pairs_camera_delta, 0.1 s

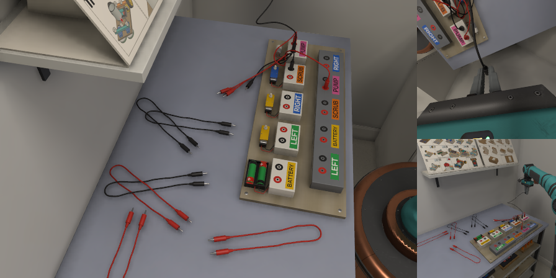R 240 -512 1163, 1 56 83, -92 -31 23, 11. Camera 852, 0 -63 -78

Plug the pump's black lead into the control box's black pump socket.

position x=+37 y=+54 z=-25 rotation rx=-14.1 ry=+3.9 rz=+16.9 grip=-11
